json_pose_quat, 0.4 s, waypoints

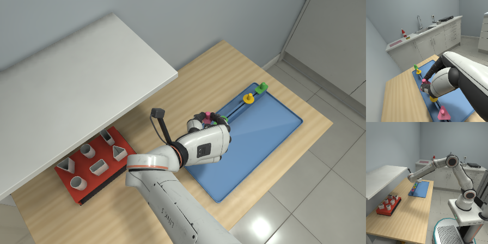R 593 -436 217, 38 -69 -62, -87 -49 0, 2, tips 21 48 177, 23 80 179, 9 64 92, -15 60 82, -31 59 74. Base. Camera 464 -120 839, 26 -37 -89, -84 -55 -2
{"arm": {"position": [0.593, -0.436, 0.217], "rotation": [0.224, 0.775, -0.455, 0.377], "gripper": 0.002, "thumb": [0.021, 0.048, 0.177], "index": [0.023, 0.080, 0.179], "middle": [0.009, 0.064, 0.092], "ring": [-0.015, 0.060, 0.082], "little": [-0.031, 0.059, 0.074]}, "base": [0.000, 0.000, 0.000]}

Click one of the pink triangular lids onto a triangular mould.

{"arm": {"position": [0.634, -0.290, 0.211], "rotation": [0.184, 0.814, -0.346, 0.428], "gripper": 0.000, "thumb": [0.022, 0.055, 0.175], "index": [0.024, 0.072, 0.176], "middle": [0.009, 0.063, 0.092], "ring": [-0.015, 0.059, 0.082], "little": [-0.030, 0.059, 0.074]}}
